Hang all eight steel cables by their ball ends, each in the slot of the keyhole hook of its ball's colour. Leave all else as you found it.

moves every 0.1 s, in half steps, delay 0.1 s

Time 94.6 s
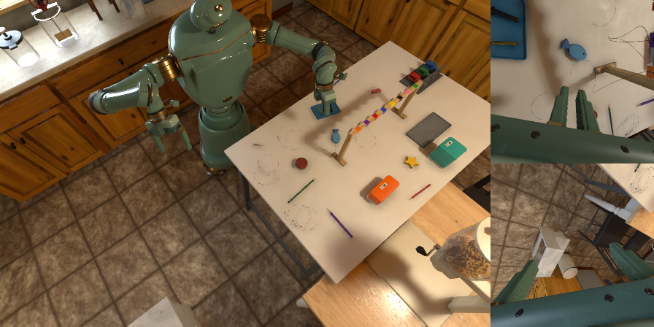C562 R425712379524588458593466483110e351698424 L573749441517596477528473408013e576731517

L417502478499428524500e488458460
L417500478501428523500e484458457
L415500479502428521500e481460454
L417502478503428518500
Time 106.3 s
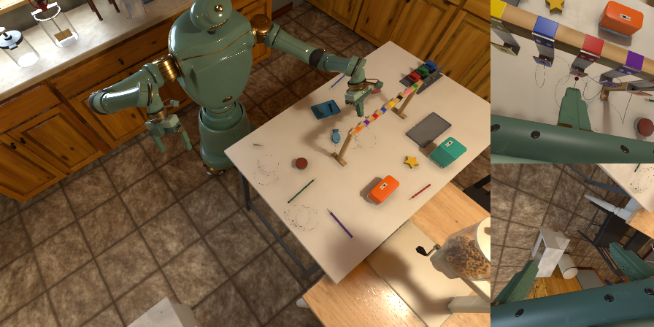C562 R425712379524588458593466483110e351698424 L611748435529588461426495433000e573738514

L508496492
L506498493
L506500493
L506502493
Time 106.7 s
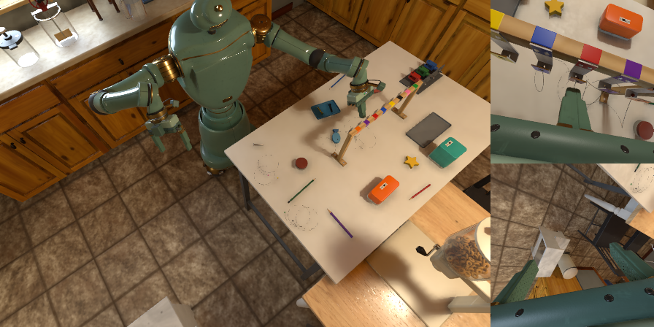C562 R425712379524588458593466483110e351698424 L613748433529588461426495433000e572736512

L503506497
L500510500
L499510503
L499508503
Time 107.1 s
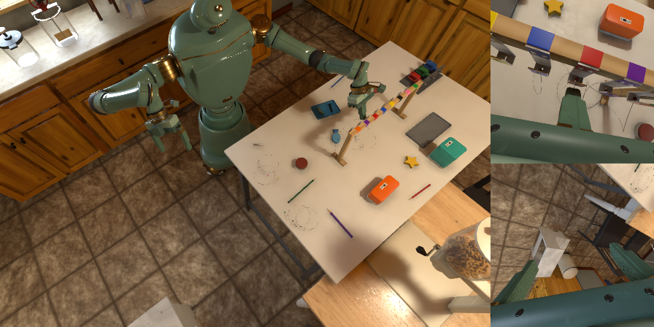C562 R425712379524588458593466483110e351698424 L614750433529588461426495433000e572737511

hold
hold
hold
hold
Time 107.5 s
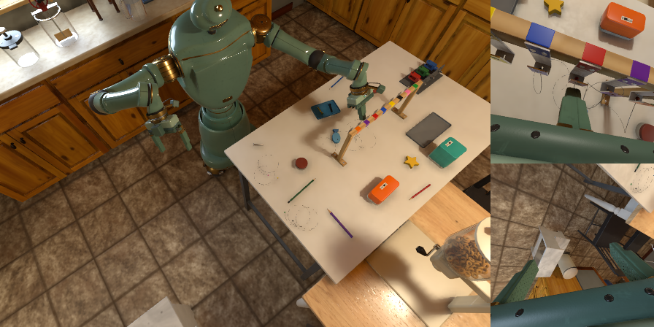C562 R425712379524588458593466483110e351698424 L614751433529588461426495433000e572737511

hold
hold
hold
hold
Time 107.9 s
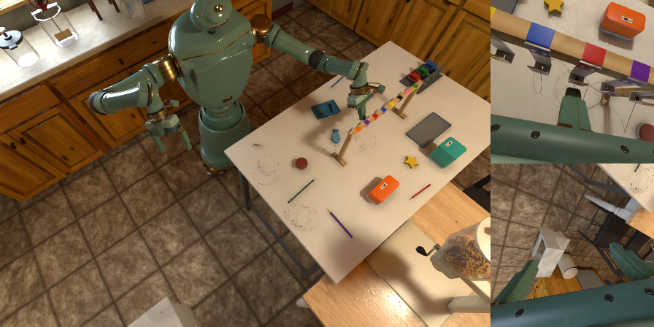C562 R425712379524588458593466483110e351698424 L614751433529588461426495433000e572737511

hold
hold
hold
hold
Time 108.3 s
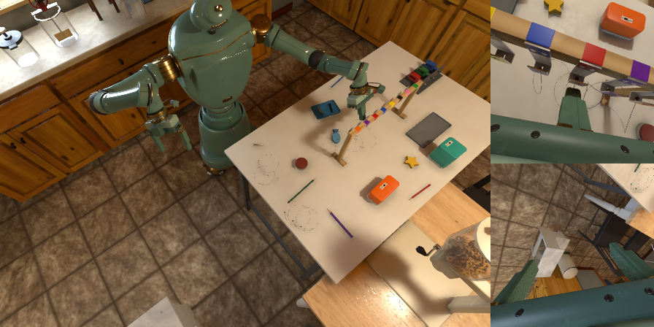C562 R425712379524588458593466483110e351698424 L614751433529588461426495433000e572737511

hold
hold
hold
hold
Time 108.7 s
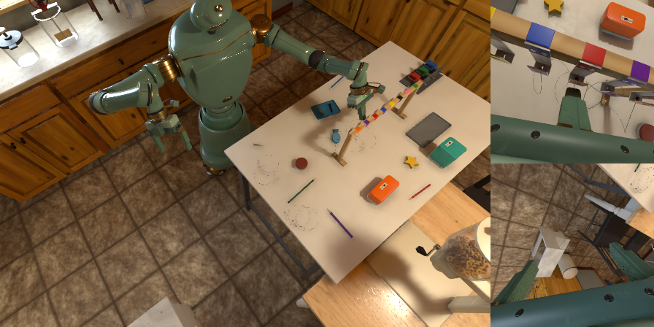C562 R425712379524588458593466483110e351698424 L614751433529588461426495433000e572737511

hold
hold
hold
hold
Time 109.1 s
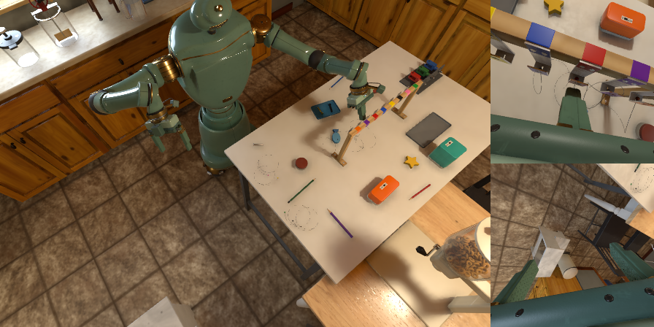C562 R425712379524588458593466483110e351698424 L614751433529588461426495433000e572737511

hold
hold
hold
hold
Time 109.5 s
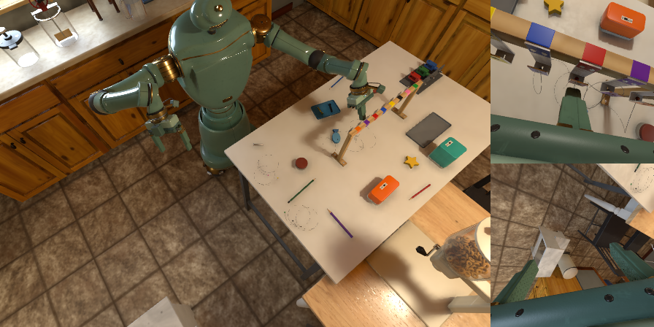C562 R425712379524588458593466483110e351698424 L614751433529588461426495433000e572737511

hold
L500500500500500500513
hold
hold
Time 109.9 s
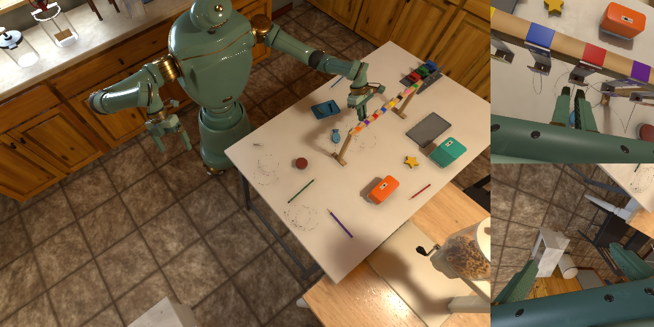C562 R425712379524588458593466483110e351698424 L614751433529588461426495433013e572737511

L499498503
hold
hold
hold
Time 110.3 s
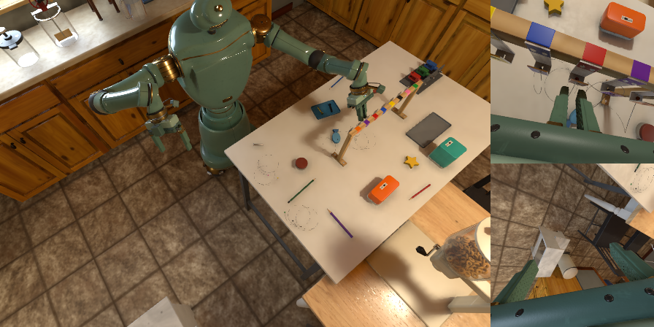C562 R425712379524588458593466483110e351698424 L614751433529588461426495433013e572737511

hold
L492496512
L480490525
L466480544
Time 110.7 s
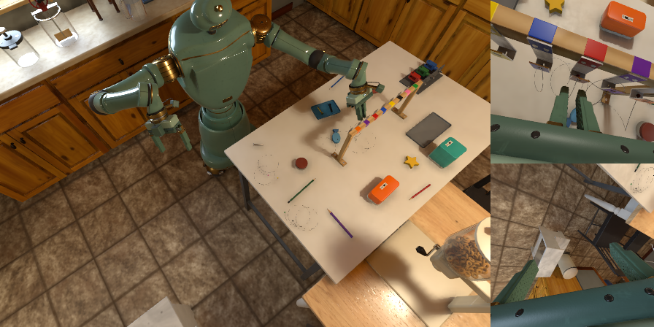C562 R425712379524588458593466483110e351698424 L612751434529588461426495433013e572738512

L458466556e514506544
L463438552499498503500e516482533
L467414542498494505500
L463406541497490510500
